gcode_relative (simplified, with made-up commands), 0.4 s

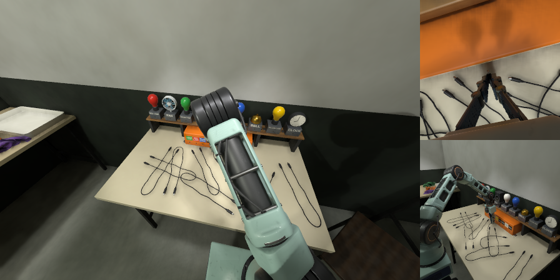R 601 239 864, 17 -1 -99, -1 -100 1, 11. Base. Camera 2 151 1513, 72 14 -69, 19 -98 0

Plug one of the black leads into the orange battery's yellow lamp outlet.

G91 G1 X5.8 Y0.7 Z-3.5 A0.0 B0.0 C0.0 S0.0
